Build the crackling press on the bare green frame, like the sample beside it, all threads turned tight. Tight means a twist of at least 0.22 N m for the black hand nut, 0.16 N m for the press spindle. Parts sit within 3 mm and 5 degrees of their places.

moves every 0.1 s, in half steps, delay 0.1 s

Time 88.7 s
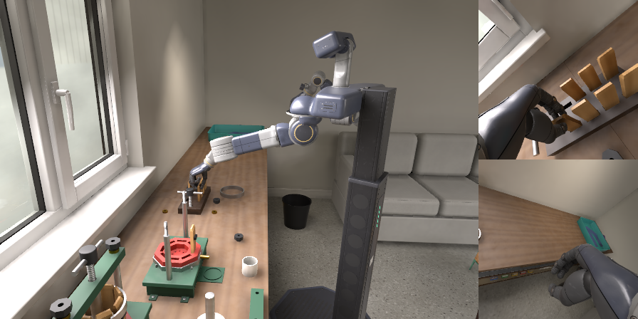C518 R585580702500600500431500573016t515531624i523563626m506562626r490540566l478539559e665576682 L454656623500600500599500489006t515464625i524444626m506443625r490460565l479461559e488584544

L502496499t502484495r500500497
L502484499i498509497r500500497l501499497
L501468497r500500497
L500460496r500500497l500500498
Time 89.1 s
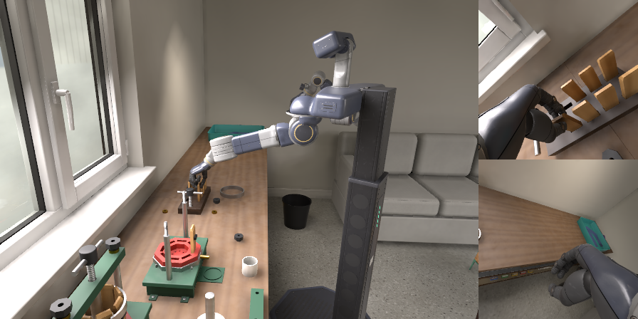C518 R585580702500600500431500573016t515531624i523563626m506562626r490540566l478539559e665576682 L454652624500600500599500489005t515464624i524444626m507443625r490460561l479460555e488582543

L501462497r500500497l500500498
L501476497
L501492497
Lm499506497r499499498l500499499
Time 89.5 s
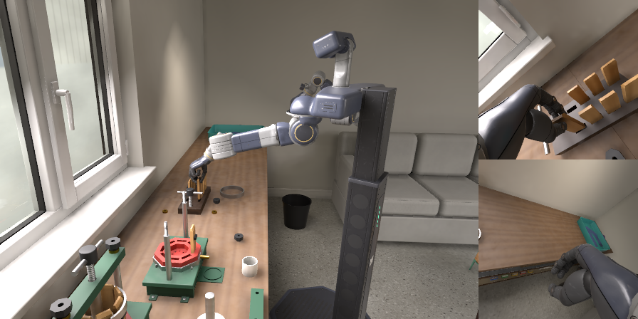C518 R585580702500600500431500573016t515531624i523563626m506562626r490540566l478539559e665576682 L454647623500600500599500489005t515464625i524444626m507443625r491460559l479460553e487580543

hold
L501494497500502500500e498492501
L501474497500510500500r500499499l500499499e495480491
L503450494500520500500e493470474
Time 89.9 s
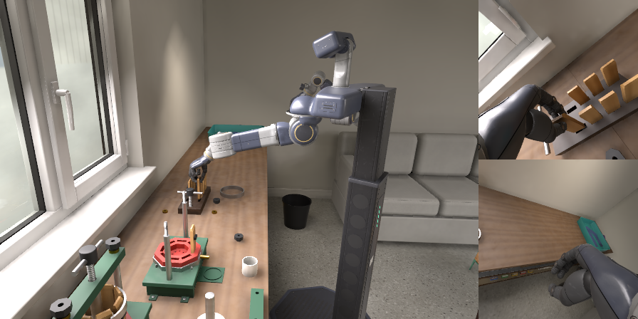C518 R585580702500600500431500573016t515531624i523563626m506562626r490540566l478539559e665576682 L454645624500600500599500486005t515464625i524444626m506443625r490459557l478459552e487578542

L510432485500530500500e494464454
L518424475500536500500r500498499e496460441
L528430458500536500500e502462422
L535444441502536499500e511470409
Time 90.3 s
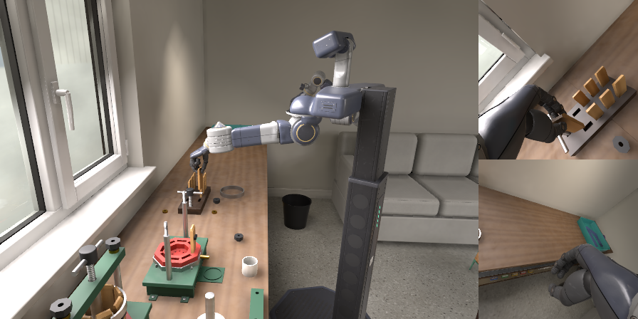C518 R585580702500600500431500573016t515531624i523563626m506562626r490540566l478539559e665576682 L458630618500600500592500462005t515464625i524444626m506443625r490457556l478459551e486570528

L533456430502538499500e520478401
L532464424500538500500e529480401
L530472419500538500500e539484403
L525474419500538500500e547484401
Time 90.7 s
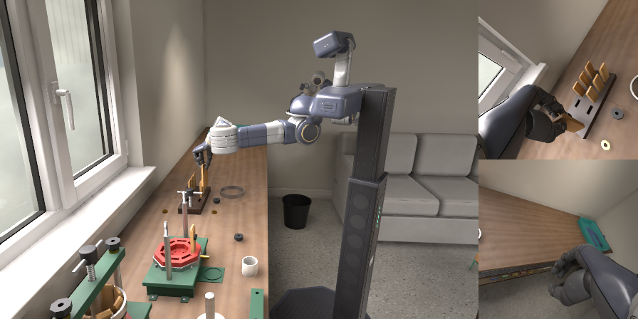C518 R585580702500600500431500573016t515531624i523563626m506562626r490540566l478539559e665576682 L464622604499600500580501439005t515464625i524444626m506443625r490457556l478459551e490566511

L521478416500538500500
L521480415499538498500
L516480415499538498500
L513482414500538500500
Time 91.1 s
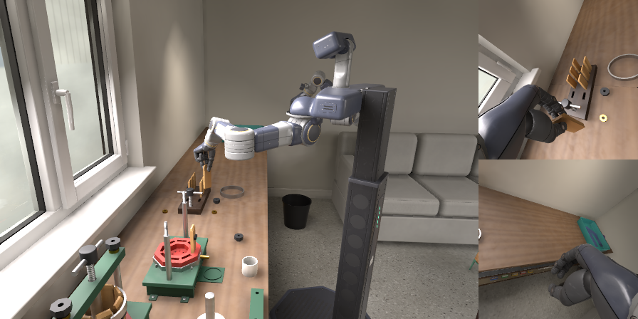C518 R585580702500600500431500573016t515531624i523563626m506562626r490540566l478539559e665577682 L469617585499600500559501419005t515464625i524444626m506443625r490457556l478459551e502564490

L511486413500538500500
L508488412500538500500
L505488411500538500500e554522465
L504488412499538498500
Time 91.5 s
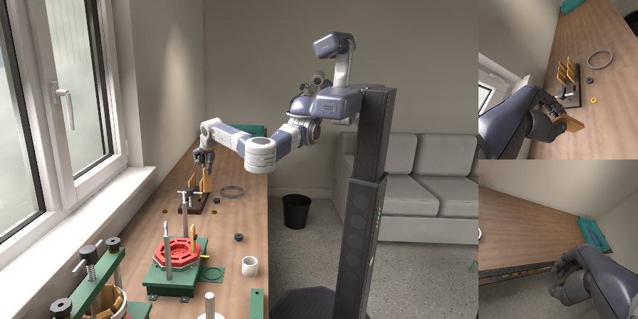C518 R585580702500600500431500573016t515531624i523563626m506562626r490540566l478539559e665576682 L470614564499600501530502405005t515464625i524444626m506443625r490457556l478459551e520569474

L501490411499538498500
L501492411500540500500
L498492411500540500500e515508494
L494494411497538499500e505498497
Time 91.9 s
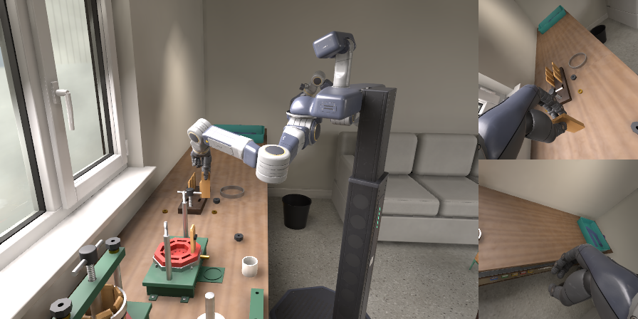C518 R585580702500600500431500573016t515531624i523563626m506562626r490540566l478539559e665576682 L470612544500600502501502400005t515464625i524444626m506443625r490457556l478459551e527573471

L492496412497538499500e496492500
L490498413498538501500e490490503
L488500413498538501500
L486504413497538499500
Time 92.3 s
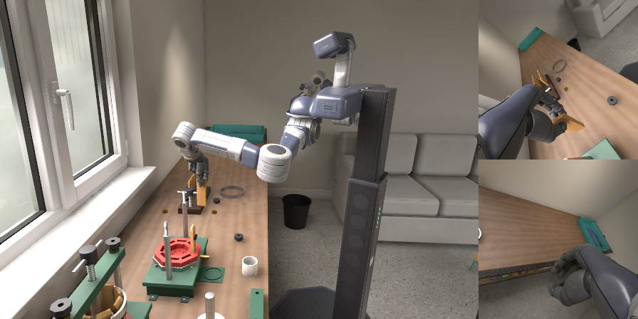C518 R585580702500600500431500573016t515531624i523563626m506562626r490540566l478539559e665576682 L467611527500600502477502403005t515464625i524444626m506443625r490457556l478459551e527573471

L484508414497538499500
L480514415497540499500e463480520
L480528423497540499500e462474522
L481544433497538499500e456482528
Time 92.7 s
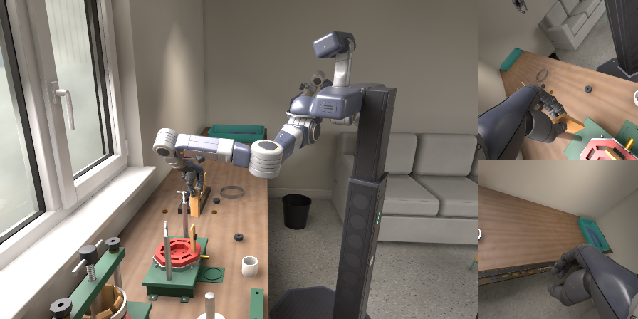C518 R585580702500600500431500573016t515531624i523563626m506562626r490540566l478539559e665576682 L463615506501600503446503416005t515464625i524444626m506443625r490457556l478459551e519569475

L487560455496536500500e460498528
L494568476496532502500e467512524
L498558492498522501500
L501542497498512501500
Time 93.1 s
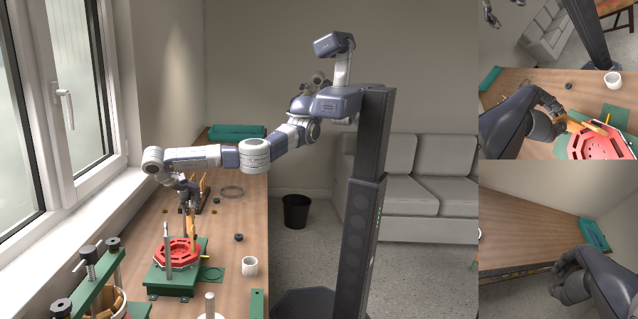C518 R584580702500600500431500573016t515531624i523563626m506562626r490540566l478539559e665576682 L460629500501600502429502430005t515464625i524444626m506443625r490457556l478459551e512571480

L502522499
hold
hold
L503498501
hold
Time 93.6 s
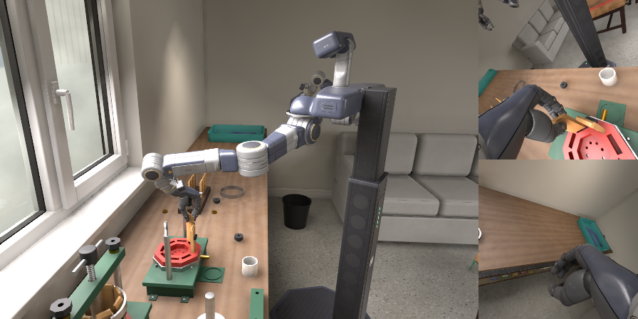C518 R585580702500600500431500573016t515531624i523563626m506562626r490540566l478539559e665576682 L460632500501600501427501432005t515464625i524444626m506443625r490457556l478459551e512572481

L504500498499500498500
L504502495
L503502494499500498500
L503502496
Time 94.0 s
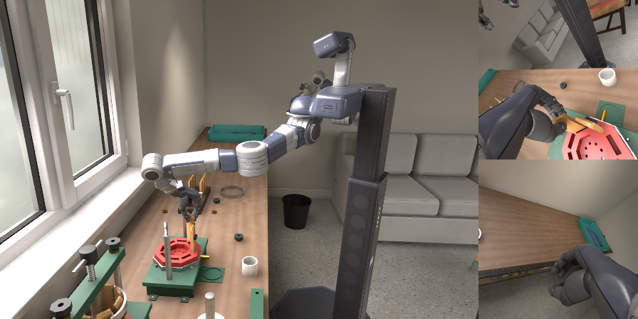C518 R585580702500600500431500573016t515531624i523563626m506562626r490540566l478539559e665576682 L460632499502600501427502432005t515464625i524444626m506443625r490457556l478459551e512573481

L502506499
L503512501
L503510501
L502504499
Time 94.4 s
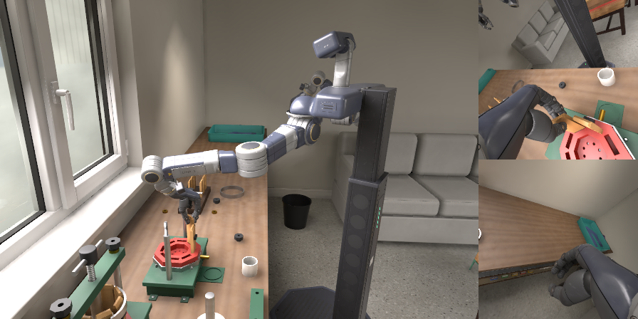C518 R585580702500600500431500573016t515531624i523563626m506562626r490540566l478539559e665576682 L461634499502600500427502431005t515464624i524444626m506443625r490457556l478459551e511574481

hold
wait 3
L503498501
L505498502
hold
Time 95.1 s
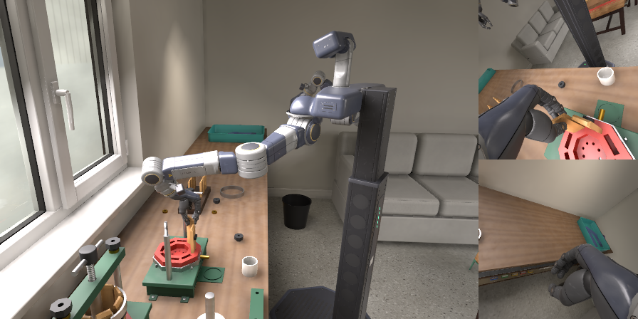C518 R585580702500600500431500573016t515531624i523563626m506562626r490540566l478539559e665576682 L461634499502600500427502432005t515464625i524444626m506443625r490457556l478459551e511574481

hold
hold
L502508499
L502516499
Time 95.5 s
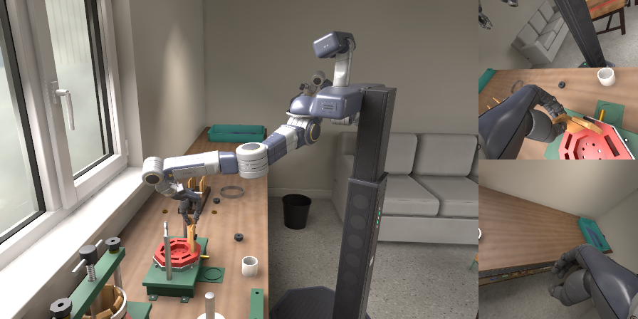C518 R585580702500600500431500573016t515531624i523563626m506562626r490540566l478539559e665576682 L461635499502600500427502431005t515464624i524444626m506443625r490457556l478459551e511574481

L503516501
L503512501t503488496i498507497m500504498
L502506499t501496499i499502499m500502499
L502502499t500501500i500499500m500499500
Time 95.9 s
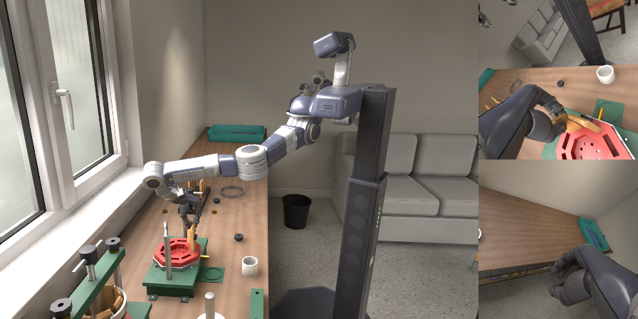C518 R584580702500600500431500573016t515531624i523563626m506562626r490540566l478539559e665576682 L461638499502600500427502431006t515464625i524444626m506442625r490457556l478459551e511576482

Lt500502500i500498500m500498500
Lt500503500i500497500m500497500
Lt500504500i500496500m500496500
Li500495500r500502504l500501501
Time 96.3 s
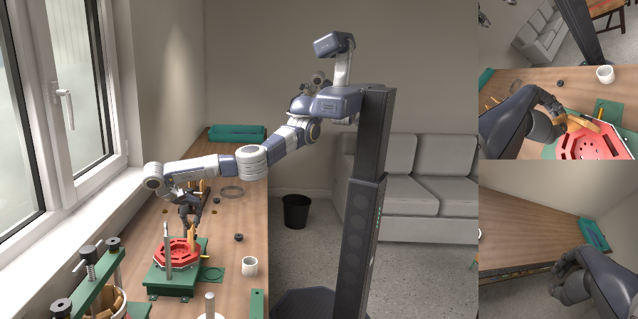C518 R585580702500600500431500573016t515531624i523563626m506562626r490540566l478539559e665576682 L461638499502600500427502431011t515467625i524441626m506440625r490457556l478459551e511576482

Lm500499500r500501504l501502505
Li500499499r500502507l500501504
Lt500500499l500501503
L502494499t500503500i500497500m500497501r500500503l500500502
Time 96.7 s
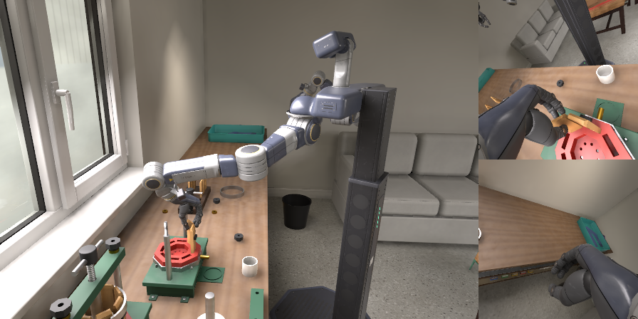C518 R585580702500600500431500573016t515531624i523563626m506562626r490540566l478539559e665576682 L461638499502600500427502431017t515469625i524438625m506438625r490459562l478460555e511576482

L502474499m500497500r500500502
L503450501500498500500t500502500m500497500r500500502l501500502e503472492
L501426502500486500500
L503412505500474500500r500500502l500500502
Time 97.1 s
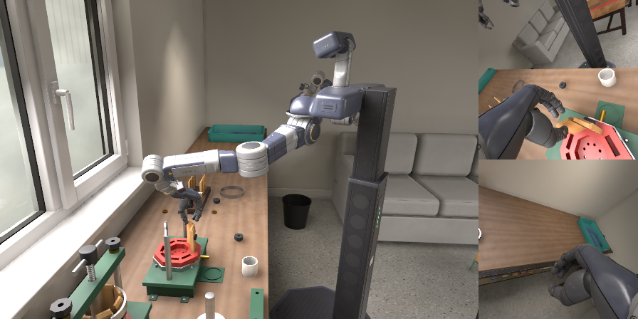C518 R584580702500600500431500573016t515531624i523563626m506562626r490540566l478539559e665576682 L461631499502600500429502430022t515472624i524435626m506435625r490460565l479461557e512573481

L502412521500466500500r500500501
L500420543500464500500e520468483
L497436563501464502500
L494454578501462502500
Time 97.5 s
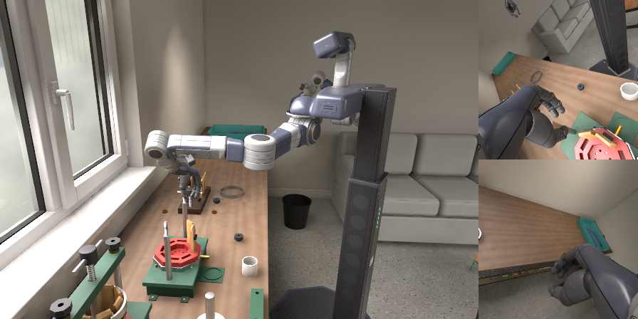C518 R585580702500600500431500573016t515531624i523563626m506562626r490540566l478539559e665576682 L460611508501600501452501413022t515472624i524434626m506435625r490460566l478460559e517565476

L494468587500462500500
L494478591500464500500e505498497
L492486592500464500500e500494500
L492490592503462501500e495494503
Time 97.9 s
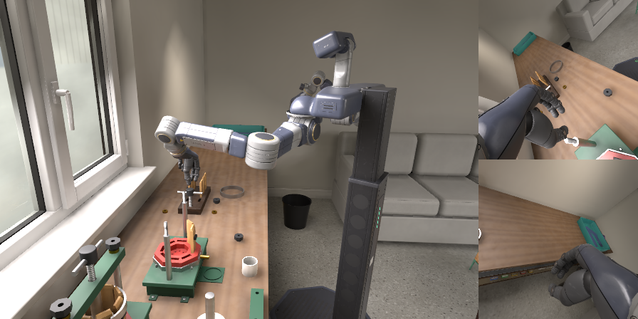C518 R584580702500600500431500573016t515531624i523563626m506562626r490540566l478539559e665576682 L459606526501600500475501403022t515472624i524434626m506435625r490460566l478460559e518565475

L491496595503462501500
L490500593501462502500
L490504593500464500500
L489506591500464500500e477486517
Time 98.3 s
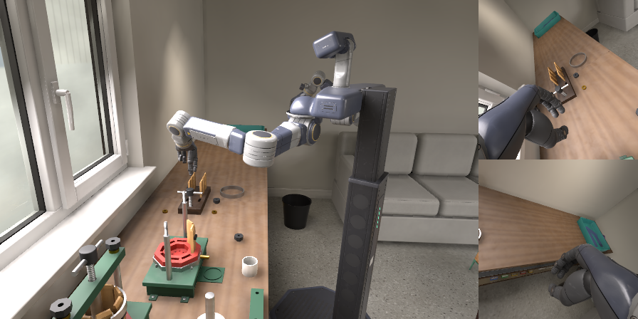C518 R585580702500600500431500573016t515531624i523563626m506562626r490540566l478539559e665576682 L456605549501600501507501400022t515472624i524434626m506435625r490460566l478460559e515563477

L488508592501462502500e474474520
L488510592501462502500
L489514591501464502500
L487516591499464503500
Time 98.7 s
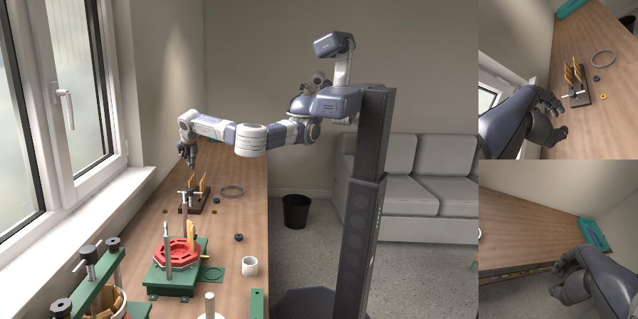C518 R585580702500600500431500573016t515531624i523563626m506562626r490540566l478539559e665576682 L454608570501600501534501406022t515472624i524434626m506435625r490460566l478460559e508557484

L487520591498462501500e452454559
L487522591500462500500e452452568
L486524589501462502500e452474573
L485526587499462503500e452492580
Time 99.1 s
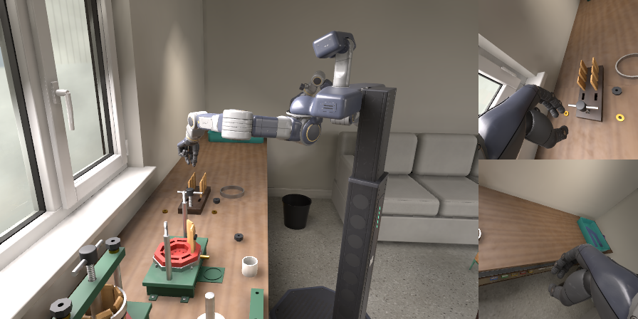C518 R585580702500600500431500573016t515531624i523563626m506562626r490540566l478539559e665576682 L452612588501600501556500417022t515472624i524434626m506435625r490460566l478460559e500550494

L482528586499462503500
L481530584500462500500
L483534584500462500500
L483538584499462503500
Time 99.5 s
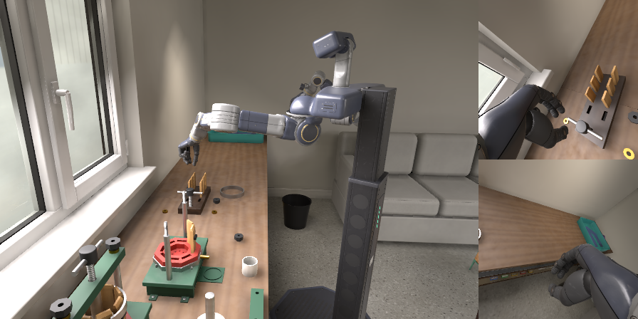C518 R585580702500600500431500573016t515531624i523563626m506562626r490540566l478539559e665576682 L448620610501600501580500439022t515472624i524434626m506435625r490460566l478460559e489549520

L481542580499462503500e478522613
L482546577500462500500e487530613
L482552573500462500500e496542613
L483558566501464502500e505546613
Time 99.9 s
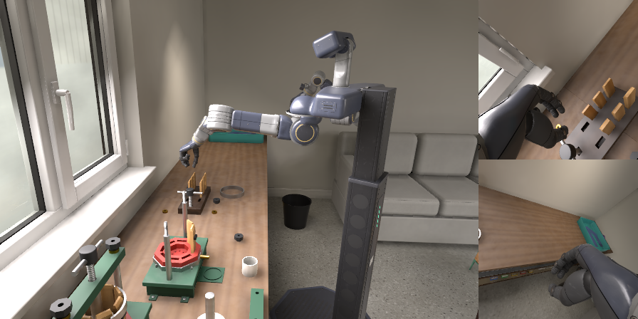C518 R585580702500600500431500573016t515531624i523563626m506562626r490540566l478539559e665576682 L444630629501600500593499464022t515472624i524434626m506435625r490460566l478460559e486556544

L485562553501466502500
L488560538500470500500
L493552517498476501500
L497540504499482503500
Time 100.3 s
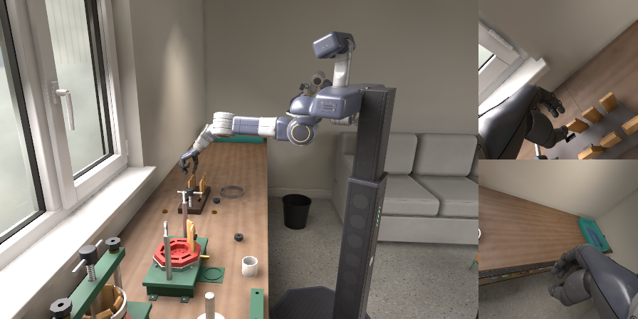C518 R585580702500600500431500573016t515531624i523563626m506562626r490540566l478539559e665577682 L441642638501600500599499484022t515472624i524434626m506435625r490460566l478460559e489564559

L501520497
hold
L501500497
hold
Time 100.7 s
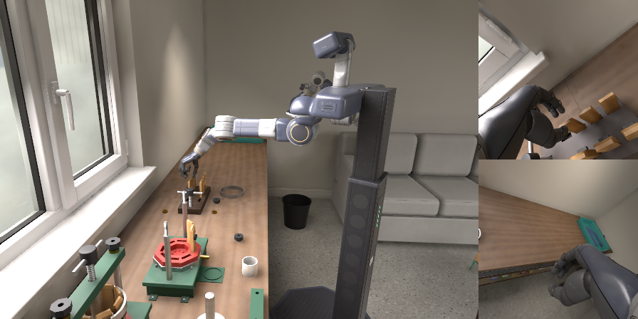C518 R585580702500600500431500573016t515531624i523563626m506562626r490540566l478539559e665577682 L441646638500600500600500490022t515472624i524434626m506435625r490460566l478460559e490568564

hold
L501498497
hold
L500498496
L499498494
hold
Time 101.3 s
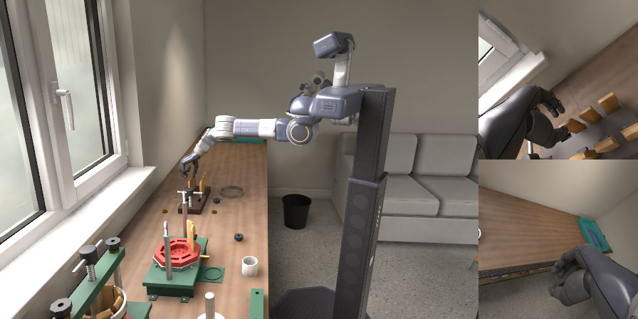C518 R585580702500600500431500573016t515531624i523563626m506562626r490540566l478539559e665577682 L441646638500600500600500490022t515472624i524434626m506435625r490460566l478460559e490568564

hold
hold
L503520496
L502540495e506522508
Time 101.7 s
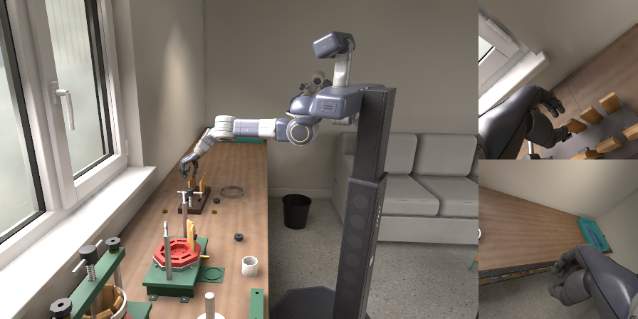C518 R585580702500600500431500573016t515531624i523563626m506562626r490540566l478539559e665577682 L441647638500600500600500490022t515472624i524434626m506435625r490460566l478460559e490568563

L500544496e508522511
L500534496
L501520497
hold
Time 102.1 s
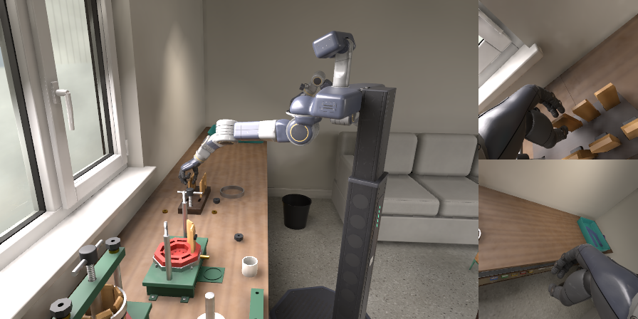C518 R585580702500600500431500573016t515531624i523563626m506562626r490540566l478539559e665576682 L441655637500600500600500490022t515472624i524434626m506435625r490460566l478460559e491573565

L503498496502500499500
Lt500496500i500505500m500504500
L501498497i500506500m500505500
Lt500496500i500506500m500505500
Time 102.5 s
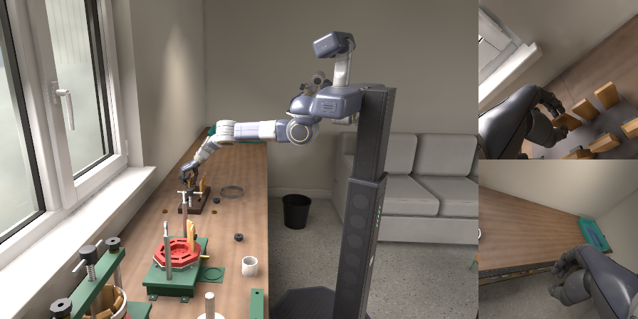C518 R585580702500600500431500573016t515531624i523563626m506562626r490540566l478539559e665577682 L441656637500600500600500490016t515469624i524438626m506438625r490460566l478460559e491573565

Lt500496500i500506500m500505500
Lt500496500i500506500m500505500
Lt500496500i500507499m500505500
Lt500501500i500502499m500505500
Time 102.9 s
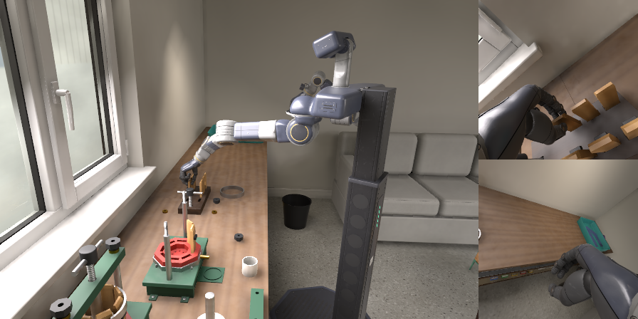C518 R585580702500600500431500573016t515531624i523563626m506562626r490540566l478539559e665576682 L441656637500600500600500490008t515466624i524444626m507443626r490460566l478460559e491573565

Lt501496499i499503499m500501499
Lt501489497i498505498m499502498r500500498l501500499
Lt502483495i498507498m499504497r500500497l501500497
L501496497m499506497
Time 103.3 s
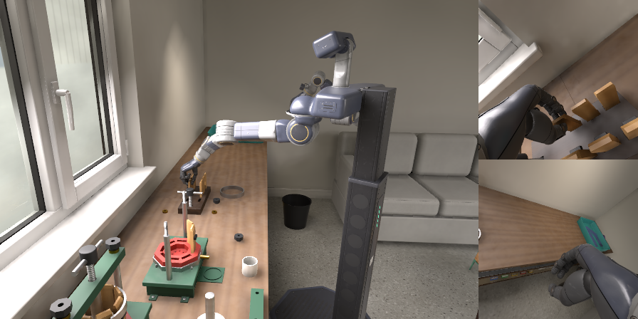C518 R585580702500600500431500573016t515531624i523563626m506562626r490540566l478539559e665576682 L441656637500600500600500490006t515465624i524445626m506444625r490460565l479460558e491573565

L501484497i498509497m500507497r500500497l501500498
L501470497r500500497l500500498
L501460497l500500498
L501460497r500500497l500500498
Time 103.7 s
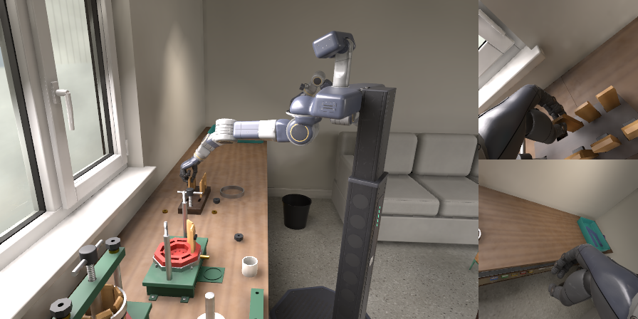C518 R585580702500600500431500573016t515531624i523563626m506562626r490540566l478539559e665576682 L441652637500600500600500490005t515465624i523445626m506444625r490460561l479460555e491572564

L500474496
Lr500499497l500499498
hold
hold
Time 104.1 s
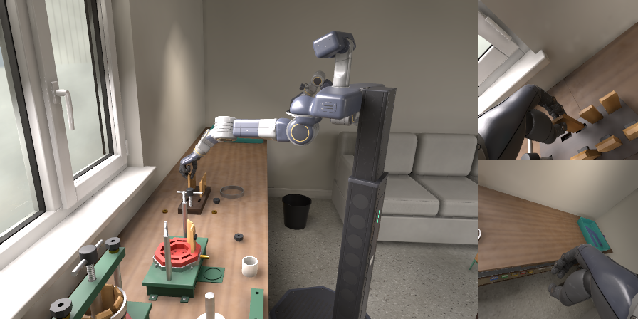C518 R585580702500600500431500573016t515531624i523563626m506562626r490540566l478539559e665576682 L441647637500600500600500490005t515465624i523445626m507444625r490459558l479460553e490569563

Li499508497r499499498l500499499
L501496497
L500476496500504500500
L497452490500510500500t501485495r500498499l500499499e492466481
L485440467500520500500
